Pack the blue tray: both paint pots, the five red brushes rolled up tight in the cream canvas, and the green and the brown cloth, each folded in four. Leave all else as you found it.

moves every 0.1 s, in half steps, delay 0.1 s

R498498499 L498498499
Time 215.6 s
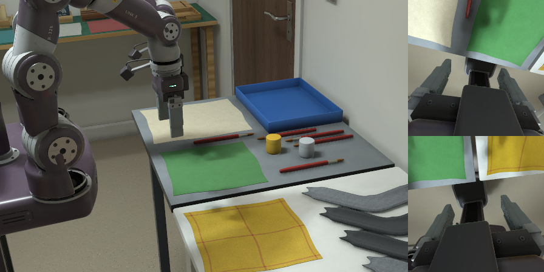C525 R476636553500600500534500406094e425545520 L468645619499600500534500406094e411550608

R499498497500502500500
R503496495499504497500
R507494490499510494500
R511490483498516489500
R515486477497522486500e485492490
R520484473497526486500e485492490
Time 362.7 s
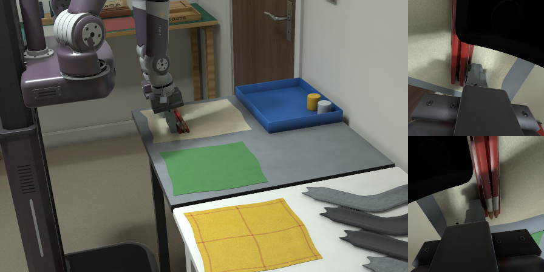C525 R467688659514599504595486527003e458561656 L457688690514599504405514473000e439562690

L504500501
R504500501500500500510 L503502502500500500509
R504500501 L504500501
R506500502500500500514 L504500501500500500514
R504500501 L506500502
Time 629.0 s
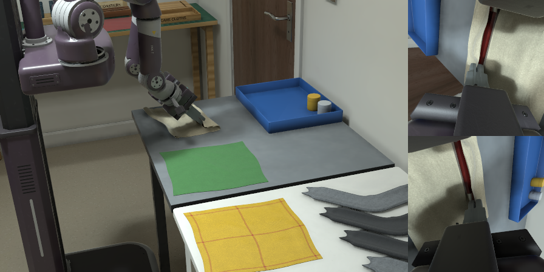C525 R489683667558574533568433530002e450572644 L476683697564574521433567469002e448572680

hold
hold
R499498502500500500512 L498498499500500500512
hold
hold
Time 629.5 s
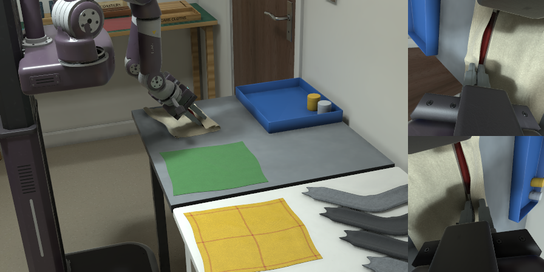C525 R489683667558574533568433530014e450571644 L476683697564574521432567469014e448572680

hold
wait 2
R497498498 L496498499
R492498497 L492498497
R489496495e506496506 L489496495
R486494493e505494508 L484494495
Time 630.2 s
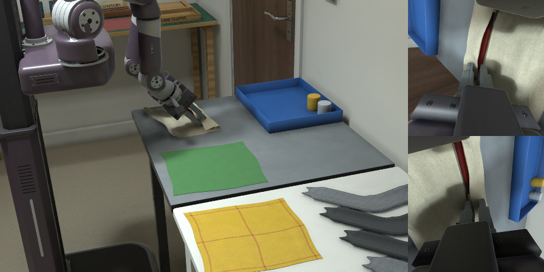C525 R489683667558574533568433530014e450571644 L475683696564574521432567469014e447572679

R482492491 L482492495e485492490
R479490489 L478490493
R481488492 L481488492
R491492496
L497498501
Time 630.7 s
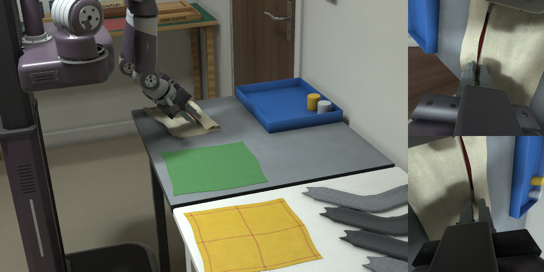C525 R484681665558574533568433530014e449569645 L471681695564574521433567469014e444570676

hold
hold
hold
R494498498498500503500 L494498498498500503500
R492498497497500508505 L491498499497500508505
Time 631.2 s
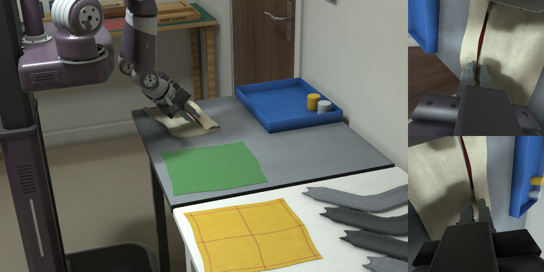C525 R485681665558574533568433530014e449569645 L471681695564574521432567469014e445570676

R487496494496498514500 L487496498494500513500
R482496491494498520508 L482496498491502518505
R480494490491498525500 L477496499486502525500
R479494489490498527504 L472496499485502526504
R477492487490498527500 L475494498486502525500
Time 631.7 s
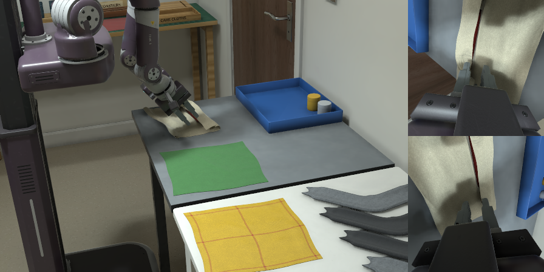C525 R481680663545584530577447535029e451561643 L467680694552585514423553465028e446562683

R479492489492498523500 L478494497487502523500
R486494493494498517500 L484494499491502518500
R492498495497500512500 L488496500495500511500
R495498497498500506500 L496498499
L496500499499500502500
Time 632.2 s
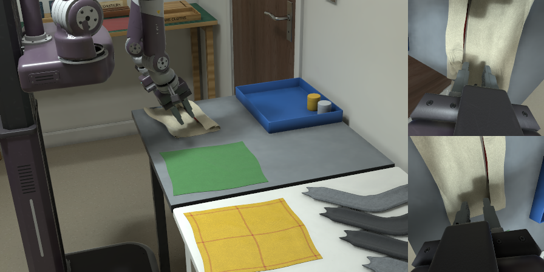C525 R477679661530592525584462538029e453557641 L462679694538592506415538462028e447557688

R497498501
L498498499
L498498499500500500503
R496500499498500503500 L497500498499500502500
R492502497496500507503 L492502497498500506500
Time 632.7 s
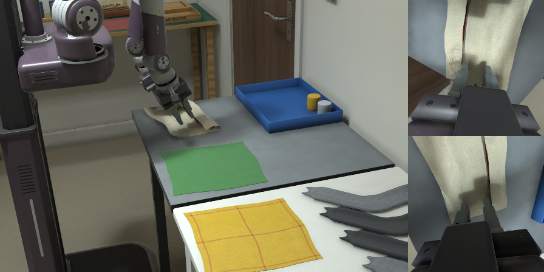C525 R477679660529592525585463538029e453557641 L462679694538593506415537462031e447557688

R484504495495500511500 L484504495497500512500
R479508491492500516500 L478508490494500517506
R473510490489500521500 L473510487490500522500
R472510489488502526500 L468510486489500524504
R470510488488502526500 L468510486490500527500
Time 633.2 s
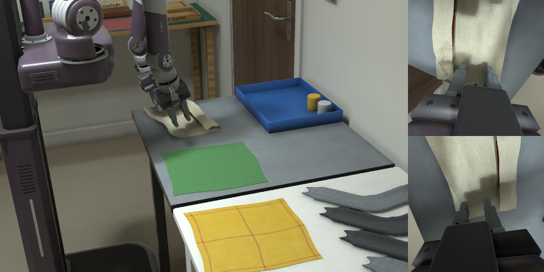C525 R472682659516597518589478540032e456556643 L457681691524597500411522460041e448556690

R471510486486500525500 L468512486490500527500
R476514489490500520500 L476514489492500523500
R484520492492500516500 L483518494494500517500
R491518496495500511500 L489518498496500509500
R494514498 L491512499497500505500
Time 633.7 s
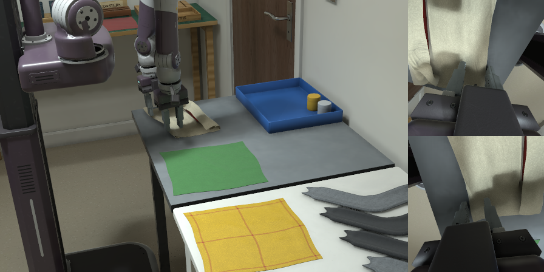C525 R467686656498600509591499541032e466559650 L452686689505600493409502459041e452559692

L497504498
R496500499500500500500
hold
hold
R500500500 L497500501
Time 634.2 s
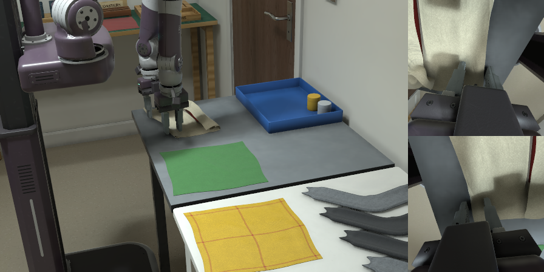C525 R467687656496600508591500541032e466560651 L451687689504600492409500459041e452560692

R498502499501500498500 L497502501501500498500
R499502497501500496500 L496504499
R499504497502500494500 L494504498501500498500
L494504498
R498502499 L498502499501500498500
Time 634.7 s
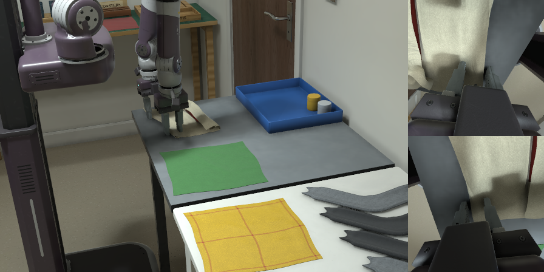C525 R467688656499600509591497541032e464561649 L450688689505600493409501459041e452561691

R498500499501500498500
hold
hold
hold
L497500501
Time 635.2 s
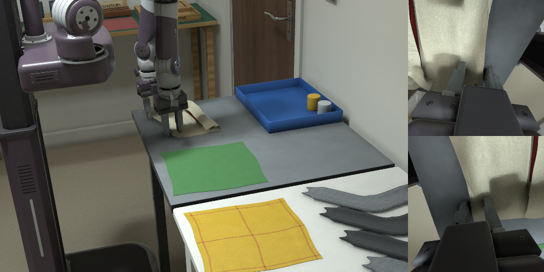C525 R467688656500600509591496541032e463561648 L450688689505600493409502459041e452561691

R499500502
R497502501 L497502501
R498502499
R498502499
hold
R498502499500500500497 L498502499500500500497
R500502500 L502502501
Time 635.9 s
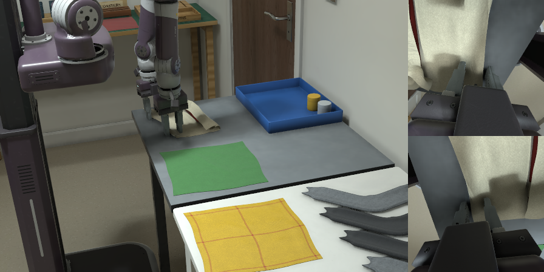C525 R467688656500600509591496541028e463561649 L450688689505600493409502459038e452561691

R503502502500500500496 L503502502500500500494
R503502502 L505502503
R504500501500500500496 L505502503500500500495
R506500502 L505502503
R503502502500500500496 L503502502500500500495
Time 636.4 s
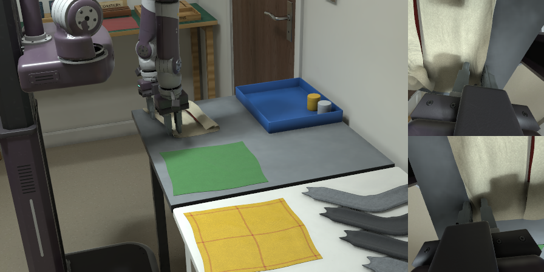C525 R468688656500600509591496541020e464561649 L452688689505600493409502459027e452561692

R503502502 L504500501
R502500501500500500496 L504502501500500500495
R503500502 L505502503
R502502501500500500496 L505502503500500500495
R502502501 L505502503
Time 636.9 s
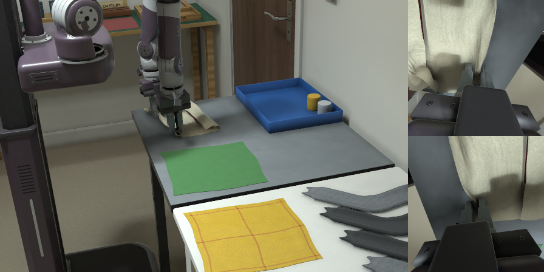C525 R469688657500600509591496541010e465561649 L453688690505600493409502459012e453561693

R502502501500500500497 L506502502498500499496
R503500502 L506502502
R502502501 L505500503
R503502502 L505502503
hold
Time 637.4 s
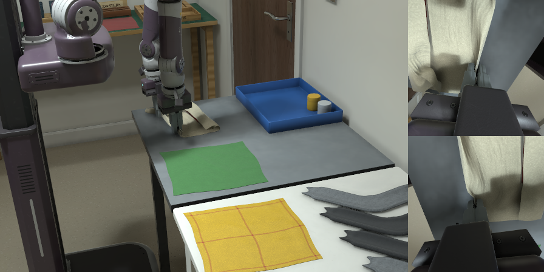C525 R470688657500600509591496541005e466561650 L455688690505600493409502459009e453561694

R500500500
L500502500
R500502500
hold
hold
